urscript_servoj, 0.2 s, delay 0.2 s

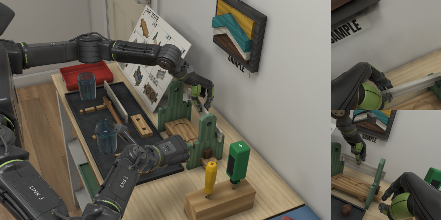R joints 76 68 -90 125 21 -34 90, 504 -161 131, 34 44 -83, 90 9 42, 0, tips 15 37 124, 16 57 125, 6 43 74, -10 40 66, -21 39 60. L joints 82 14 -75 63 52 -68 64, 676 30 131, 3 -24 -97, -99 -15 1, 2, tips 13 -36 124, 24 -52 125, 5 -55 125, -10 -43 56, -22 -42 51. Torso joints 380. Base. Camera 167 -993 916, 28 77 -57, 94 -33 2
servoj([1.3300, 1.1815, -1.5651, 2.1818, 0.3723, -0.5995, 1.5630]) # right
rq_move(255) # right
set_thumb([0.015, 0.037, 0.124]) # right
set_index([0.016, 0.057, 0.125]) # right
set_middle([0.006, 0.043, 0.074]) # right
set_ring([-0.010, 0.040, 0.066]) # right
set_little([-0.021, 0.039, 0.060]) # right
servoj([1.4366, 0.2417, -1.3073, 1.0995, 0.9154, -1.1817, 1.1160]) # left
rq_move(250) # left
set_thumb([0.013, -0.036, 0.124]) # left
set_index([0.024, -0.052, 0.125]) # left
set_middle([0.005, -0.055, 0.125]) # left
set_ring([-0.010, -0.043, 0.056]) # left
set_little([-0.022, -0.042, 0.051]) # left
set_torso([0.380])
set_base([0.000, 0.000, 0.0000])

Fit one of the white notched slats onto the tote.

set_thumb([0.015, 0.036, 0.125]) # right
set_ring([-0.010, 0.040, 0.067]) # right
servoj([1.4436, 0.2473, -1.2927, 1.1027, 0.9293, -1.1862, 1.1104]) # left
rq_move(255) # left
set_thumb([0.019, -0.065, 0.111]) # left
set_index([0.019, -0.035, 0.117]) # left
set_middle([0.005, -0.042, 0.118]) # left
set_base([0.000, 0.000, 0.0002])
